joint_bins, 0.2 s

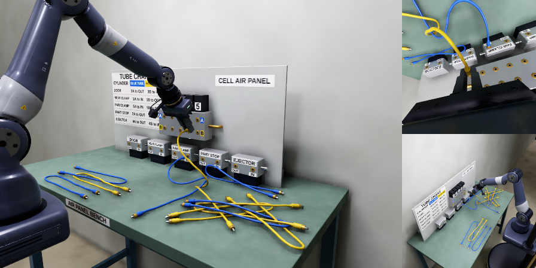R joints 8 32 87 9 26 -14, 631 -62 203, 57 -1 -82, 1 100 0, 12. Torso joints 548. Base. Camera -146 -756 390, 76 62 -20, 63 -77 -1

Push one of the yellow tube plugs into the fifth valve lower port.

119 136 118 122 128 137 0 128 128 128 128
